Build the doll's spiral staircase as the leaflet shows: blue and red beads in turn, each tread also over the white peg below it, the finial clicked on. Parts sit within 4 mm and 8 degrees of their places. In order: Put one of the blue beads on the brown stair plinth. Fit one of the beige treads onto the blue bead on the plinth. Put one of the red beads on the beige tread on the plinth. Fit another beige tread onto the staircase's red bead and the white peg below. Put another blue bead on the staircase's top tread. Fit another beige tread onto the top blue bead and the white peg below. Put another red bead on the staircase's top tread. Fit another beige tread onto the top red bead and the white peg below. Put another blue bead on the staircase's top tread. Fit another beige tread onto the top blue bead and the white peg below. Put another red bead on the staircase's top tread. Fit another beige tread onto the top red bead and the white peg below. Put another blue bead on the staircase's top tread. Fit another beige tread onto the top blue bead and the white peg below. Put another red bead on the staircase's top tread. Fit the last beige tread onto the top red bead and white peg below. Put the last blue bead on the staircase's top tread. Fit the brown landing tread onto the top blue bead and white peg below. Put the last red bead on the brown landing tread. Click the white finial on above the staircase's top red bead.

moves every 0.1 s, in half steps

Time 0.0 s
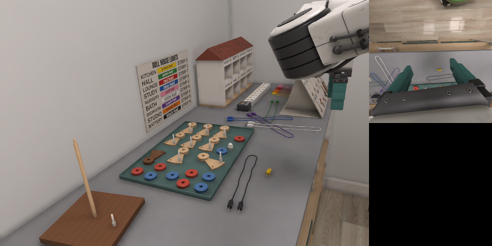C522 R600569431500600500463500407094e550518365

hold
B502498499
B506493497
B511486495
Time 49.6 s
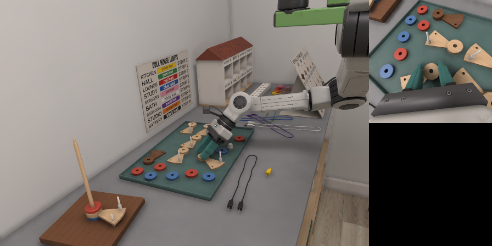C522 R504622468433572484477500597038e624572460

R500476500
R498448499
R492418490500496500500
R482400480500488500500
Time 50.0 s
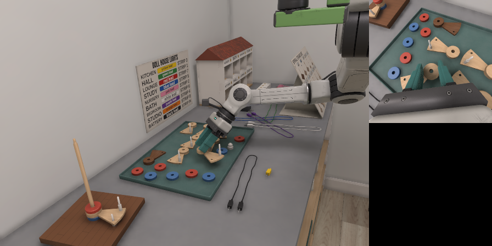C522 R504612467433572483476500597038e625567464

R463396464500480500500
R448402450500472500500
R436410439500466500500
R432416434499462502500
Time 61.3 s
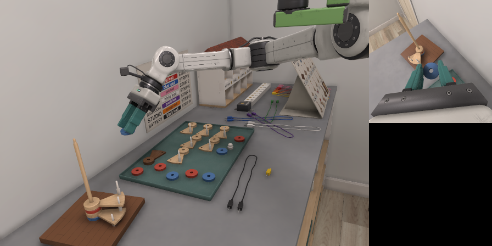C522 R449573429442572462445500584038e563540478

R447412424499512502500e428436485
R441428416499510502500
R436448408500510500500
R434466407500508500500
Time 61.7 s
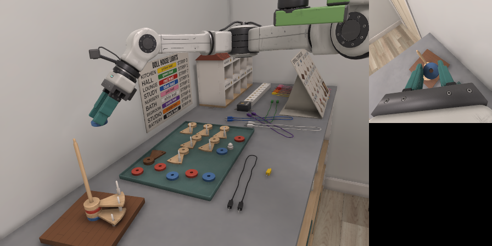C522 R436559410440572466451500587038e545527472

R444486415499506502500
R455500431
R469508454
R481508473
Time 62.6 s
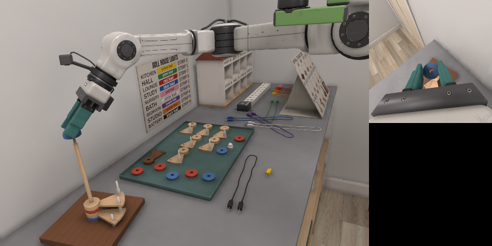C522 R427560396438572467453500588038e531523462

R502512501500502500500
R502524501
R503532499
R503536499
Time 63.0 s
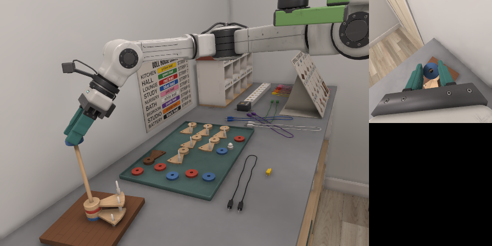C522 R427565396438572468454500589038e531526462

R500550500
R500566500
R500584500
R500590500
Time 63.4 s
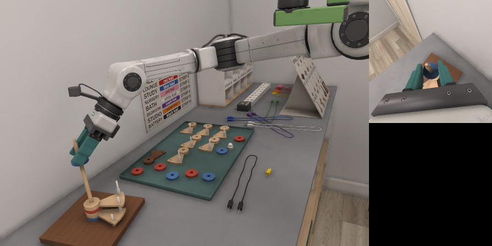C522 R427580396438572468454500589038e532533461

R500594500
R500592500
R502588501
R500582500
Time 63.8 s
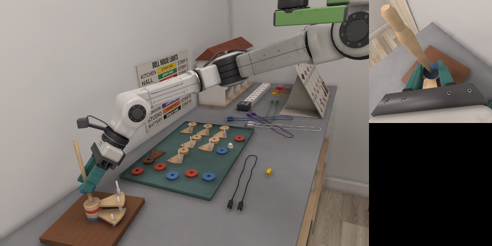C522 R427600396438572468454500589038e533545458

R500562500
R500542500501500498514
R502522501
hold
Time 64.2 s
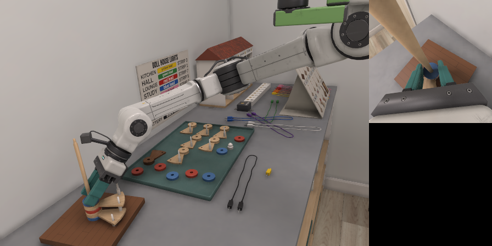C522 R427608396439572468454500589039e533550456

hold
hold
hold
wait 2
R514482508
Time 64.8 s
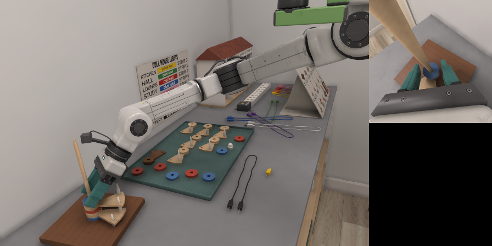C522 R427608396439572468454500589052e533550456

R532460521499502502500
R548440540500510500500
R558428555500518500500
R561424574500528500500
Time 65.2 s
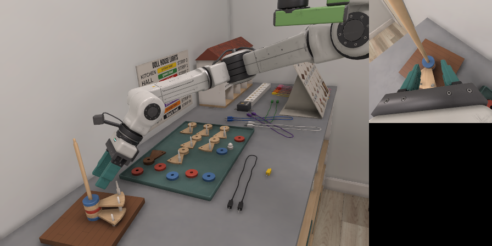C522 R434599402437572471458500591052e542544466

R560428587500538500500
R558434598501544498500
R556438605501548498500
R553446613500552500500
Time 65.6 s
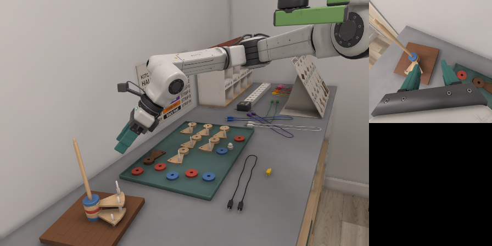C522 R447584422431572490485500599052e557536476

R551454617500554500500
R552460620500554500500
R551468621501556498500
R551476626499556497500
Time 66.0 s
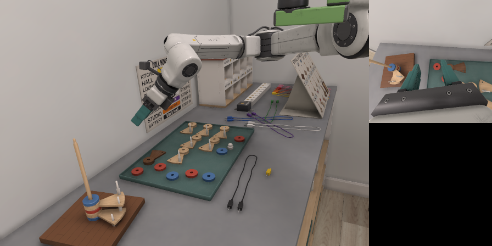C522 R460574450433572520529500596052e570533481

R550482627500556500500
R551490628500556500500e536484510
R551496626501556498500e528488507
R551502628501554498500e527498505
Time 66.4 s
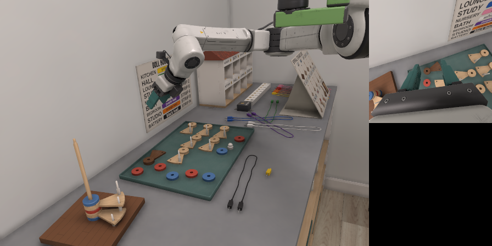C522 R471571477447572545565500576052e578530484

R551510626500552500500e524504503
R549520625500550500500e518506501
R547526621501546498500
R546534618501544498500
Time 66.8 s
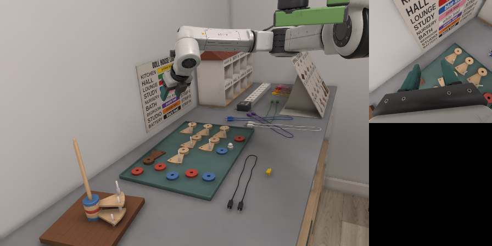C522 R481575504467572561588500547052e582532484

R547542616500542500500
R546550611502540501500
R543556607502538501500
R538566600500532500500
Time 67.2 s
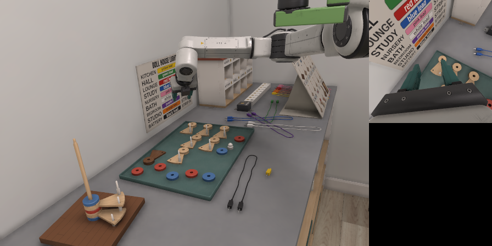C522 R490584526484572568598500522052e582537483

R535576593500528500500
R529580576501522498500e467512492
R522578557501516498500e467508492
R512560535502508501500e476514493
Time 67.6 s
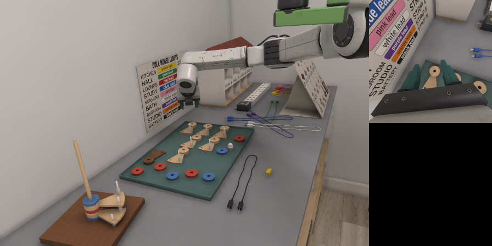C522 R498602546500572569600499501052e576540481

R505548515e487512495
R500524504
R498508499500500500500
hold
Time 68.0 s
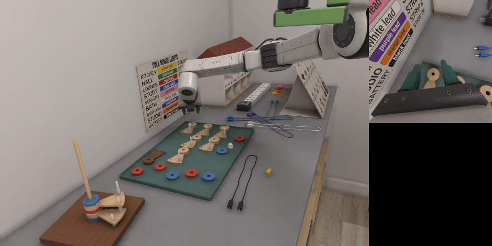C522 R499608548500572570600500500052e574542480

hold
hold
R500516500
R501534498e489506496
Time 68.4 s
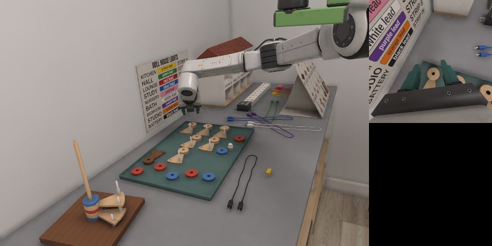C522 R498610548500572569600500500052e573543480

R499548497e482504494
R498550499
R500544500
R501530498
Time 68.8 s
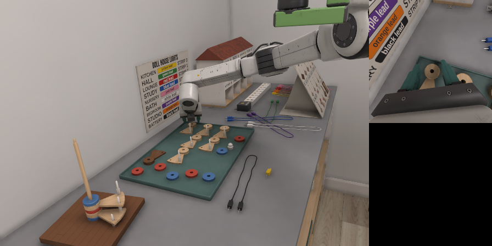C522 R498619547500572569600500500052e570545478

R501514498
hold
hold
R500500500500500500479
hold
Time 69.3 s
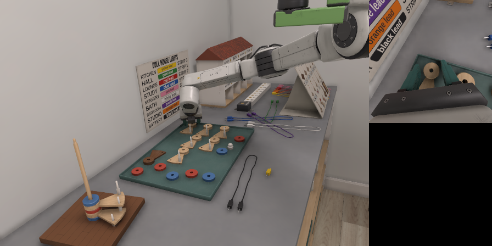C522 R498622547500572569600500500052e569547478

hold
R500498500
hold
hold
hold
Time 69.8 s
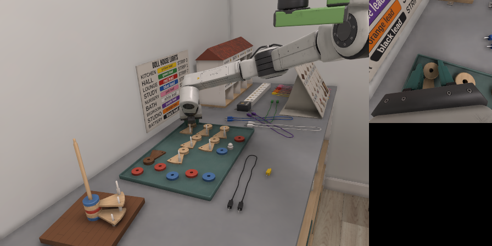C522 R498622547500572569600500500038e569547478

R500498500500500500492
hold
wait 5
R500476500
R499450497
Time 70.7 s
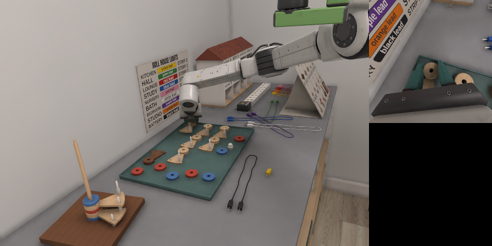C522 R498620547500572570600500500038e570546478

R493422484500492500500
R483408466500480500500
R471410443500466500500
R460420423500454500500
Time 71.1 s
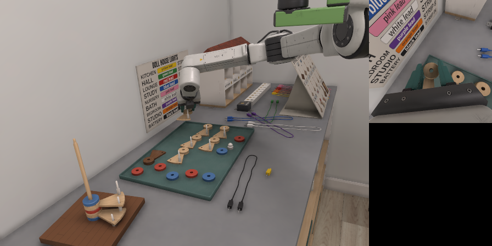C522 R495602540490572569599500514038e578536483

R454432410500448500500
R453442407498446499500
R453448407498446499500
R451452406499446502500e520468505
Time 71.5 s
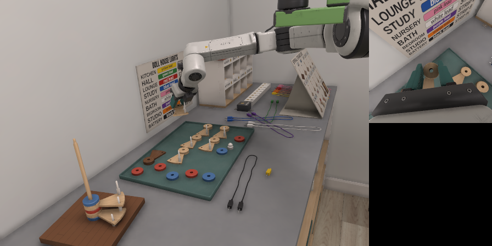C522 R484588518462572558584500555038e587529485

R451456403499446502500e516466505
R451458403500446500500
R451458403500446500500
R452460401499446502500
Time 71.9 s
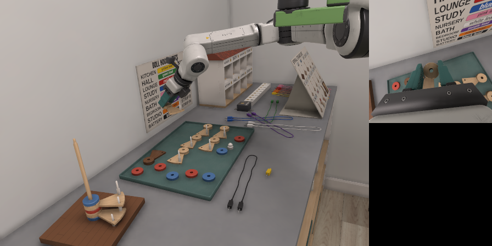C522 R475580500445572542560499580038e588522485

R452462401499444502500
R453464400500444500500
R453464400498446499500
R453466400498446499500
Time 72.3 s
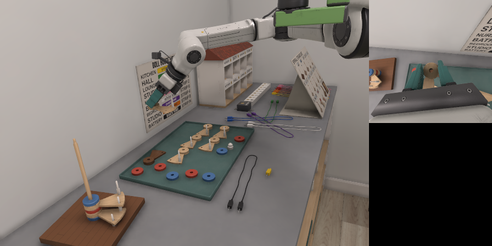C522 R464572476432572514520500598038e584518485

R453466400499446502500
R453468400499446502500
R454470398499446502500
R455470399499446502500
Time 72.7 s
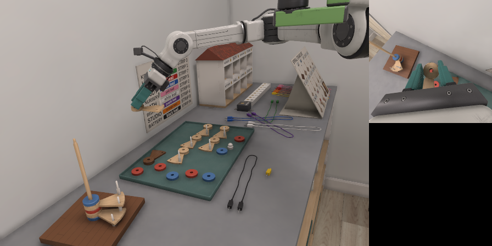C522 R454565455432572486480500598038e575520484

R455472399500446500500
R455474399500446500500
R455476396500448500500
R456478394499448502500
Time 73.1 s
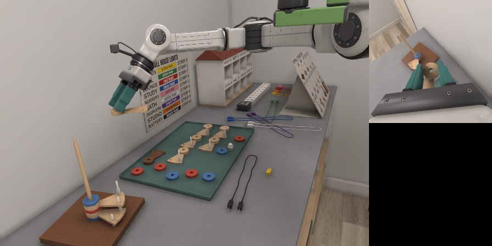C522 R444559433443572461443500582038e559525479

R455480392499446502500
R454484393500448500500
R454486393502450501500
R458492396502454501500
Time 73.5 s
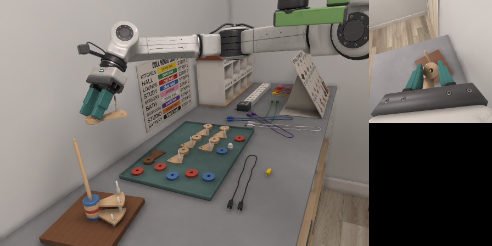C522 R434556410462572442416500555038e538527467

R463500410499466502500
R469506430499478502500
R478508454500488500500
R487506471
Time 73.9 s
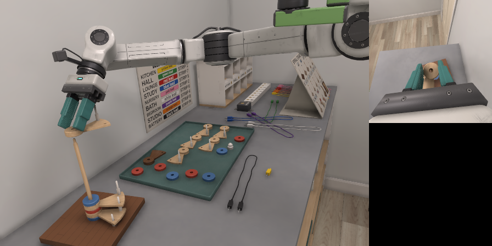C522 R428558396471572437409500541038e525528456

R494502487
hold
R500500500
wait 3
R502500501500498500500
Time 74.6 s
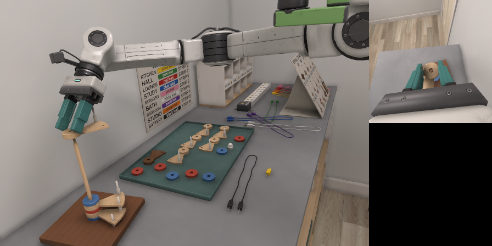C522 R428558395471572437409500542038e524528454

R503502502
R502512501
R502524501
R500532500
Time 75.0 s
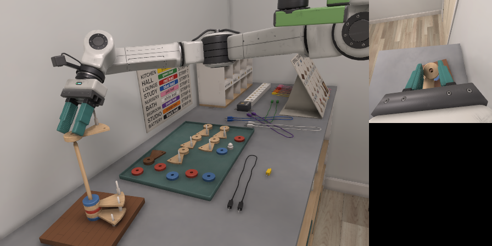C522 R428560395472572436409500541038e524530454

R500538500
R500554500
R500572500
R500586500
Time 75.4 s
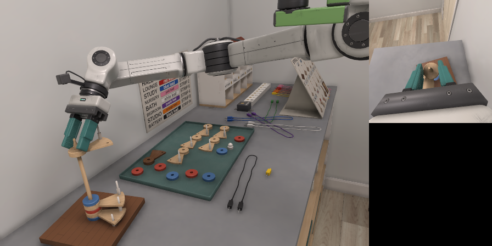C522 R428573395472572436409500541038e524536453

R500590500
R503588499
R503580499
R502560501
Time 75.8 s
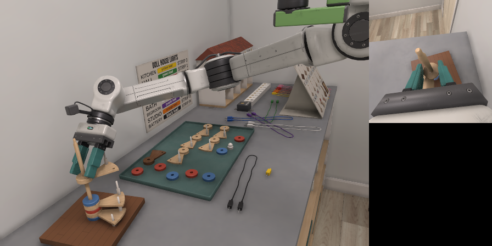C522 R428591395471572436409500541038e526546450

R502540501
R502518501
R502506501
hold
hold
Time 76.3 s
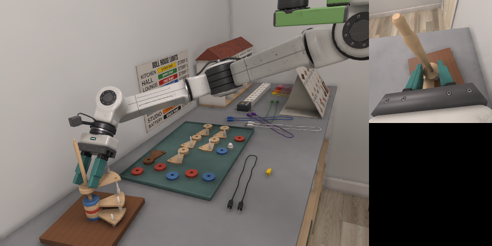C522 R428597395471572436409500541038e526549449

hold
R502498501500498500500
R502502501
R502506501
R502510501
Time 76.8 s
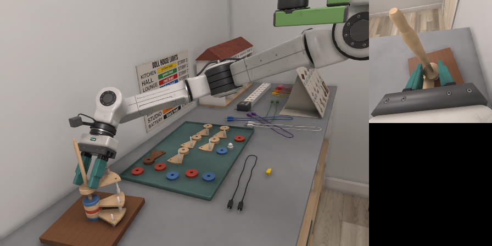C522 R428598395472572436408500540038e526550449

R502510501
R502510501
R502510501
R500510500
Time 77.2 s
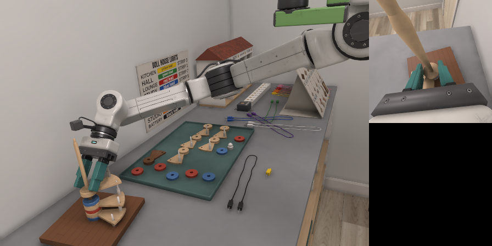C522 R428600395472571436408500540038e526551448

R500510500
R500510500501502498500
R500510500
R500510500
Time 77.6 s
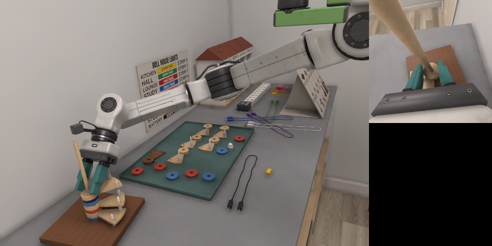C522 R428602395472572437409500541038e526552447

R500510500
R500508500500500500514
hold
hold
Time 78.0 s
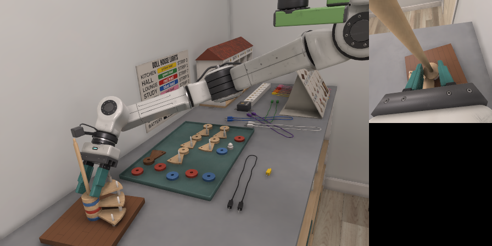C522 R428604395472572437409500541038e526553447

hold
hold
hold
hold
hold
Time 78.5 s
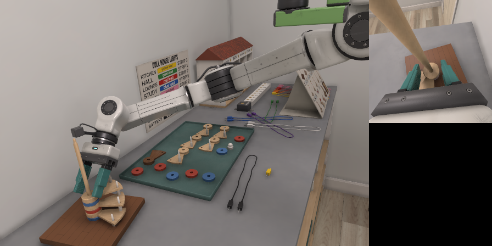C522 R428604395472572437409500541052e526553447

R508482514
R518462532500502500500
R531442553499506502500
R543432565500510500500
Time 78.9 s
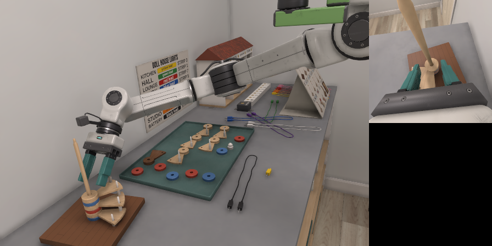C522 R432597402470572437410500543052e530550454

R555428572500516500500
R564430573500520500500
R572436578500524500500
R577442578500528500500
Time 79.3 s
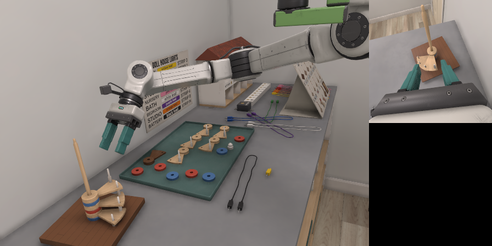C522 R445582418461572443417499556052e548544470

R581450579498530499500
R584456578498530499500
R587464577498530499500
R590470579500532500500
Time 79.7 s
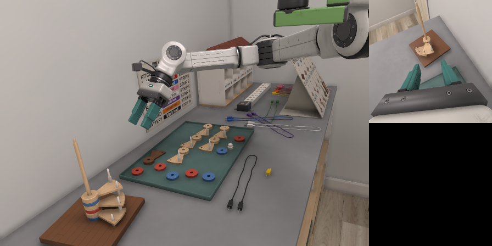C522 R463573435449572453432500573052e573539481

R592478580501534498500
R593484579498532499500
R593494579498532499500
R595500580500532500500
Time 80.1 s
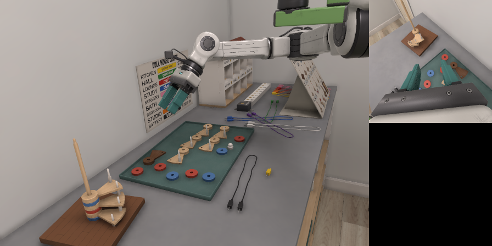C522 R483570452439572467453500588052e600536483

R596506578500530500500
R596514578500530500500
R596522578499530497500
R595530575499528497500
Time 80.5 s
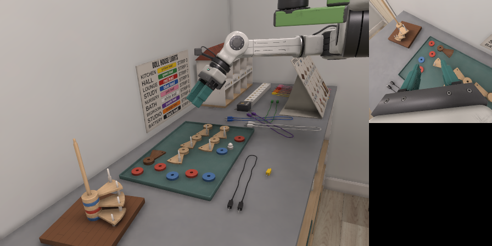C522 R504572469433572482474500597052e625537477

R593538574500526500500
R590544572500526500500
R586554570500524500500
R584562566500522500500
